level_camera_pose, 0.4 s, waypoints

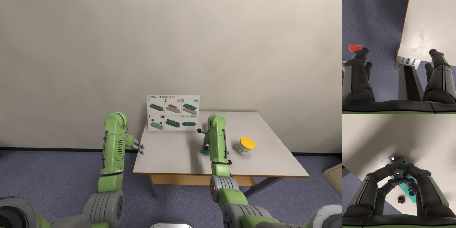R 246 695 430, 0 100 0, 55 0 83, 0, tips 21 -4 145, 18 3 145, -18 10 147, -18 2 142. L -244 615 353, 0 100 0, 99 0 14, 126, tips 18 74 147, 18 -74 147, -18 -74 147, -18 74 147. Base. Camera 753, 0 67 74, 100 0 0
R562674358500600500555500583000t500500500i500500500m500500500r500500500 L439654338500600500599500514126t500500500i500500500m500500500r500500500 B500500500

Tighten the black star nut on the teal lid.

R562674358500600500556500583000t498521487i500469479m500462476r500524483
